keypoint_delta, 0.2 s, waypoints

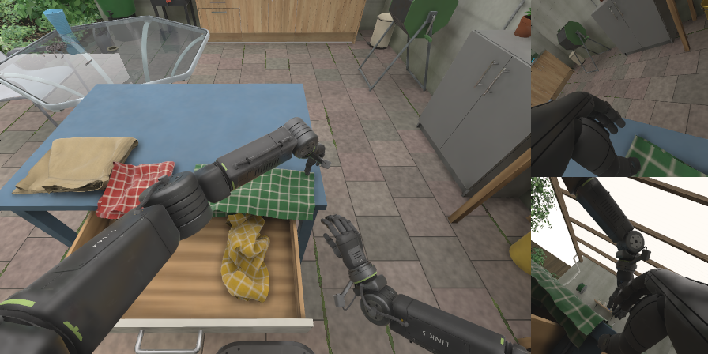R 162 567 293, -39 40 83, -17 -91 37, 40, tips 13 13 104, 17 66 105, 3 66 105, -10 66 103, -23 68 92. L 142 523 475, 0 100 0, -60 0 -80, 40, tips 12 -13 104, 18 -66 106, 3 -66 105, -10 -66 102, -23 -68 91. Base. Head 0 50. Camera 1363, 0 77 64, 100 0 0

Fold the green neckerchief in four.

R500500500501504498499496502t500500500i500500500m500500500r500500500l500500500 L502508502497500497503500504t500500500m500499500l500500500 E499500
